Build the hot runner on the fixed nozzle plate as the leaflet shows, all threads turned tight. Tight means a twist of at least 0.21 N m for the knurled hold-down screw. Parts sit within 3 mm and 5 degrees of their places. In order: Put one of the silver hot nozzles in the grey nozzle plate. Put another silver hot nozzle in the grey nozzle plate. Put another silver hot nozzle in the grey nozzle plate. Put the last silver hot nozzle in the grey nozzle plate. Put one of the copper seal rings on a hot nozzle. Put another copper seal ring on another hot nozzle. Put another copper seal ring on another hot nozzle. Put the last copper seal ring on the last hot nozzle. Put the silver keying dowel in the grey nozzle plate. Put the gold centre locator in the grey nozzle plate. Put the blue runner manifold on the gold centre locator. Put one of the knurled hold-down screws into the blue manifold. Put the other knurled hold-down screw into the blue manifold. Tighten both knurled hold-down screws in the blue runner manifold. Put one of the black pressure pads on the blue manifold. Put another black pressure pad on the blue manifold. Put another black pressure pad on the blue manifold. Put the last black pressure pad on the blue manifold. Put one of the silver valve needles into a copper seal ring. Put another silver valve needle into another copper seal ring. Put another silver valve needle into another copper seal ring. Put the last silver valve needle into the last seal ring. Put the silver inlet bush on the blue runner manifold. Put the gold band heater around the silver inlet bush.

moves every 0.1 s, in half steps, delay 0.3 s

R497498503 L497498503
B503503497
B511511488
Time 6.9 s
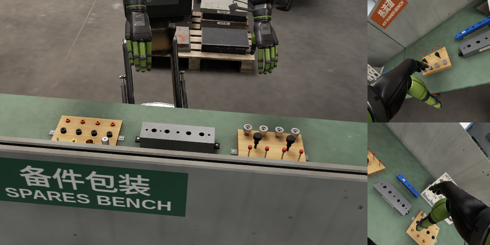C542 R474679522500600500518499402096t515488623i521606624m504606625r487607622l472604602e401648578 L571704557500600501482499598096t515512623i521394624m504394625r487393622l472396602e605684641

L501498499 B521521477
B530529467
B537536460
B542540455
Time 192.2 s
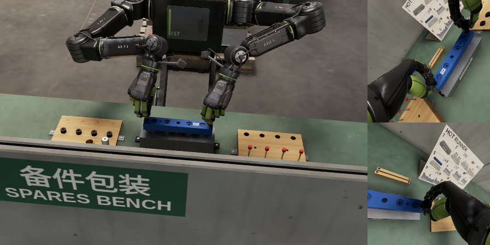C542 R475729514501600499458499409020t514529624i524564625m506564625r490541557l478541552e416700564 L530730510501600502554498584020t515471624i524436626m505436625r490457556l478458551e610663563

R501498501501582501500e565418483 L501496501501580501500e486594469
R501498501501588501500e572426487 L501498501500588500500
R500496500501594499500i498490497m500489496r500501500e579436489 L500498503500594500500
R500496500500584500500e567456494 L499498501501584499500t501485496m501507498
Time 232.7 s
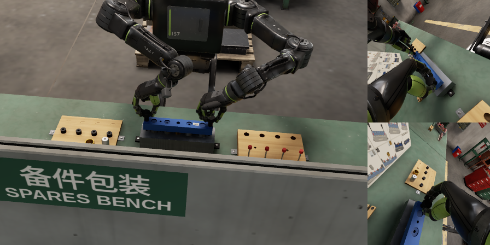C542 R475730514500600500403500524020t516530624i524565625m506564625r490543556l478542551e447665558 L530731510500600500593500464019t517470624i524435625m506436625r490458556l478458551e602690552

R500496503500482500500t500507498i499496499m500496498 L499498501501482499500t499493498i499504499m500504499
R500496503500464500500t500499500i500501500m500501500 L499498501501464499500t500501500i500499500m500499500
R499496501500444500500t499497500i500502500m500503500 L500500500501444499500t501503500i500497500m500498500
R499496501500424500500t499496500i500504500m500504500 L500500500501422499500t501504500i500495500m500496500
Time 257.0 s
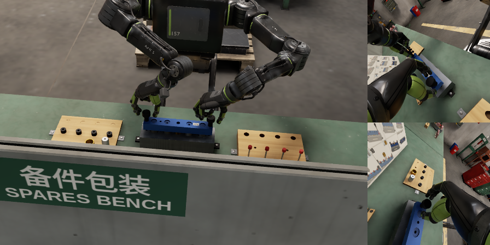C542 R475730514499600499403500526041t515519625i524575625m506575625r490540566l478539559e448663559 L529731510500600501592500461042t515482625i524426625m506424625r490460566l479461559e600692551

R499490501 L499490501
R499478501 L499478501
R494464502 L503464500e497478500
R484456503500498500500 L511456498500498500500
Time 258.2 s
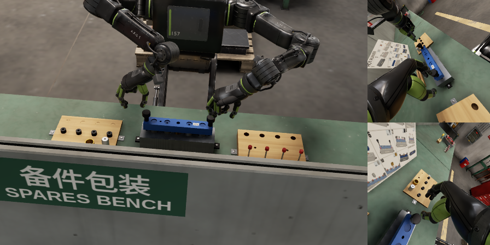C542 R463722515500600499400500499040t515519624i524574626m506575625r490540566l478539559e436656564 L540722506500600501599500488040t515481625i524426625m507426625r490460566l479461559e608688555

R442498506500464500500 L549498483499462501500e535492530
R443498508500464500500 L551498485500464500500
R443498508500464500500 L551496485500464500500
R443498508500462500500e439506549 L551498485500462500500
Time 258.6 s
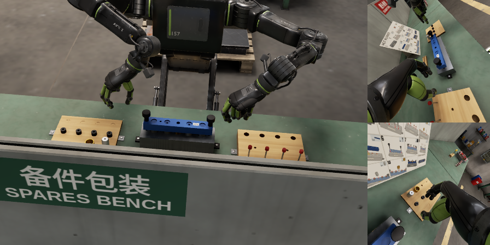C542 R452722516500600499403499474040t515519624i524574626m506575625r490540566l478539559e421654572 L550722502500600501599500513040t515481625i524426625m507426625r490460566l479461559e617688562

R442498506500462500500 L549498483499464499500
R443498508500464500500 L549498483499464499500
R444498506500464500500 L549498483500464500500
R444498506500464500500e440546553 L551496485500462500500
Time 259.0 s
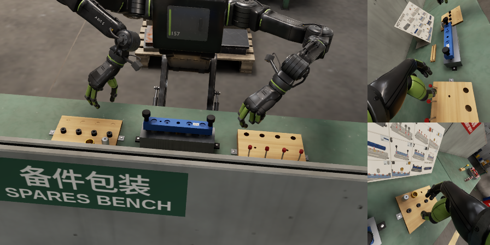C542 R438722517500600499417499444040t515519624i524574626m506575625r490540566l478539559e407655582 L563722498499600501590500544040t515481625i524426625m507426625r490460566l479461559e623687568

R443498508500464500500 L551496485499462499500
R443500508500462500500 L549498483499464499500
R444498506499462501500 L551498485499464499500
R442498506499464501500 L551498485500464500500
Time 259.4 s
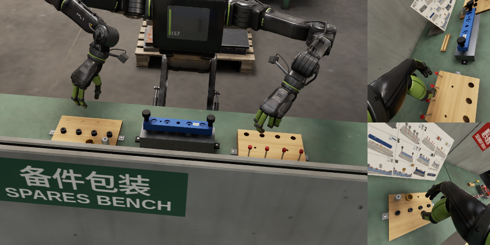C542 R426722518500600500435500424040t515519624i524574626m506575625r490540566l478539559e394662594 L574722494499600501574500567040t515481625i524426625m507426625r490460566l479461559e628686573

R444498506500464500500 L551496485499464501500
R444498506500462500500 L551496482499462499500
R450500507500462500500 L549498483499462499500
R456504507500464500500 L551498485500464500500e504492507
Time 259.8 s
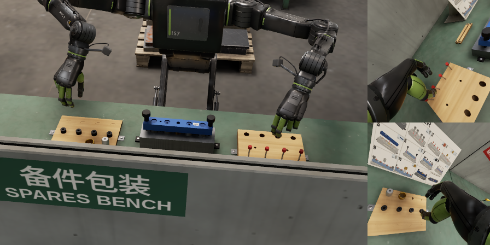C542 R413722519499600499459499409040t515519624i524574626m506575625r490540566l478539559e384671607 L585722490499600501553500585040t515481625i524426625m507426625r490460566l479461559e630686576

R463512506500470500500 L545498487500464500500e502490506
R469526504500482500500 L533500489499464499500
R479540503500492500500 L527508492499472499500
R490550504 L529518490500484500500
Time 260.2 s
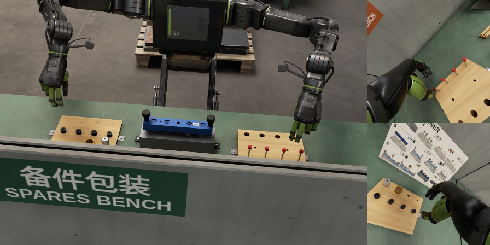C542 R404722520500600500483500402040t515519624i524574626m506575625r490540566l478539559e380678616 L595722486500600500530500595040t515481625i524426625m507426625r490460566l479461559e631685578

R497554503 L526526493500492500500
R500556503 L514528498
R500556503 L506520500
R500556503
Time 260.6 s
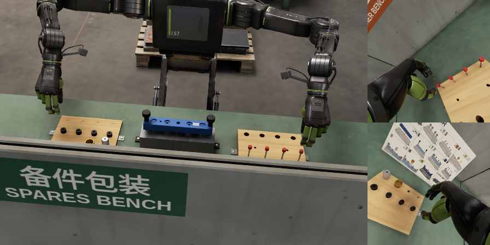C542 R399732520500600500491500400040t515519624i524574626m506575625r490540566l478539559e379682618 L602725483500600500509500600040t515481625i524426625m507426625r490460566l479461559e632685578

R501554501
R501552501
R500542503
R500526503
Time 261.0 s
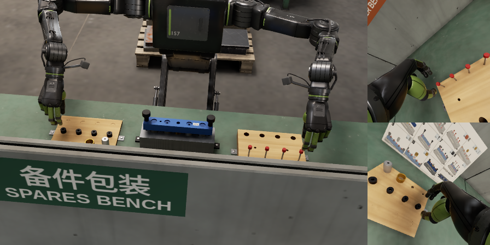C542 R399745520500600500491500400040t515519624i524574626m506575625r490540566l478539559e379685617 L604729483500600500508500600040t515481625i524426625m507426625r490460566l479461559e632687579

R501512501
hold
hold
hold
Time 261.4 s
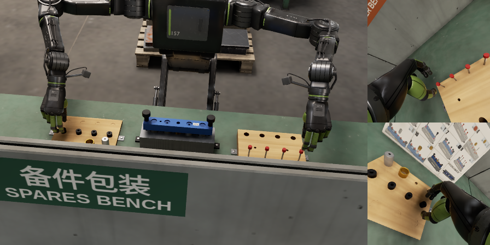C542 R399753520500600500491500400040t515519624i524574626m506575625r490540566l478539559e379686616 L603729483500600500508500600040t515481625i524426625m507426625r490460566l479461559e632687579

hold
hold
hold
L501498501
R501496501
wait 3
Lt500504501i499494502m499505498
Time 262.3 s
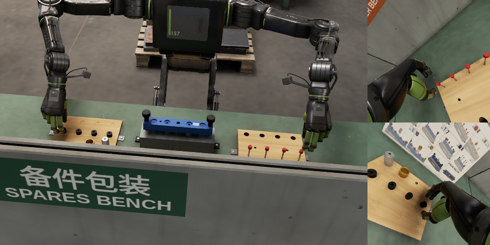C542 R399753520500600500491500400040t515519624i524574626m506575625r490540566l478539559e379686616 L604729483500600500508500600040t515481625i524426625m507426625r490460566l479461559e632687579

Lt500514501i497484502m498520485
Lt500524500i494476500m499527469
Lt500526498i493476497m501524455
Lt500519497i494484496m501512468
hold
Lm500501494
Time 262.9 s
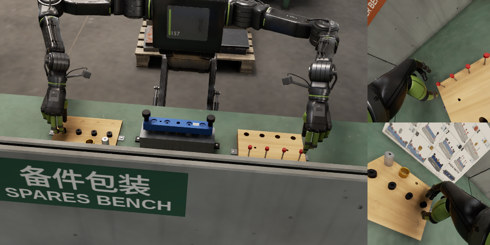C542 R399753520500600500491500400040t515519624i524574626m506575625r490540566l478539559e379686616 L604729483500600500508500600051t515493626i521411627m505445610r490460566l479461559e632687579

Lm500500495
hold
hold
hold
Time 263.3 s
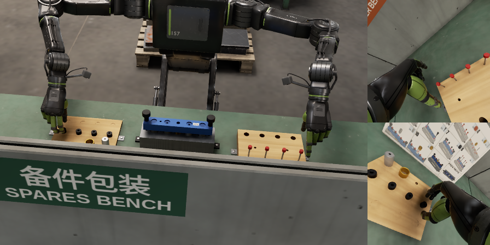C542 R399753520500600500491500400040t515519624i524574626m506575625r490540566l478539559e379686616 L604729483500600500508500600071t515512623i515395623m506457578r490460566l479461559e632687579

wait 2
R500506500t500505500i500495500m500495500
R500514500
R500516500i500494500m500495500
R500514500t500501500i500499500m500499500
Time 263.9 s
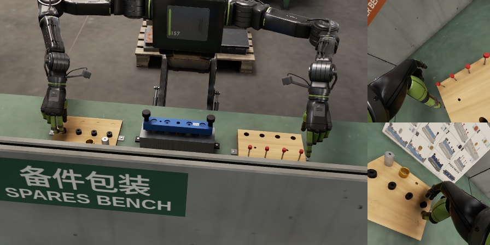C542 R399753520500600500491500400040t515519624i524574626m506575625r490540566l478539559e379686616 L604729483500600500508500600072t515512623i515395623m506457574r490460566l479461559e632687579

R500508503t501508498i500496499m500496499r500500499l501500499
Rt500502500i500499500m500498500r500500501l501500500
Rt500506499i500496499m500497499r500500499l500500499
Rt499497500i500501500m500501500r500500501l500500501
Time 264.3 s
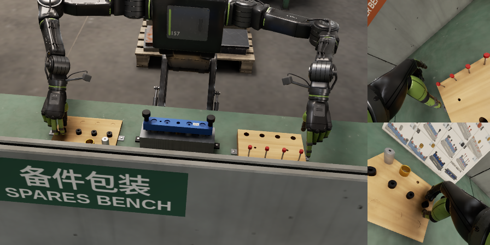C542 R399757520500600500491500400030t515524624i524568626m506569625r490540566l478539559e379687614 L604729483500600500508500600072t515512623i515395623m506457574r490460566l479461559e632687579

Rt500498500i500501500m500501500
Rt500502501i500497501m500496501
Rt500503501m500496501
Ri500495500m500495500
Rt500505500i500494500m500494500
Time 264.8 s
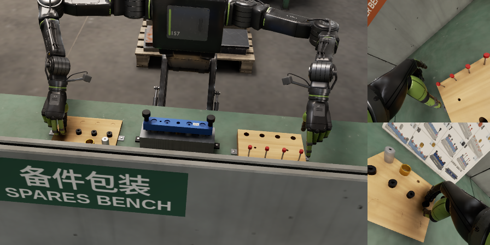C542 R399757520500600500491500400026t515527624i524567625m506568625r490540566l479539560e379687614 L604729483500600500508500600072t515512623i515395623m506457574r490460566l479461559e632687579

Rt500505500i500494500m500494500
Rt500505500i500494500m500495500
Rt500503499i500497499m500499499
Rt501507498i499496498m500497498r500500498l500501498
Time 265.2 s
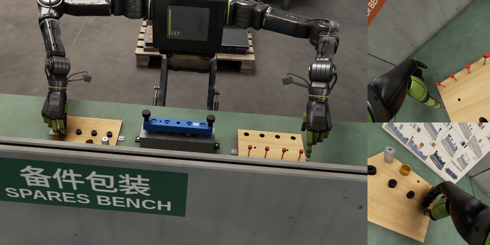C542 R399757520500600500491500400017t515530625i524562626m506562625r490540566l479539560e379687614 L604729483500600500508500600072t515512623i515395623m506457574r490460566l479461559e632687579

Rt501512496i498495497m500495497r500500497l501500497
Rt501513496i498494498
Ri499493498m500494498r500500497l501501497
Ri499492498r500500497l501500497
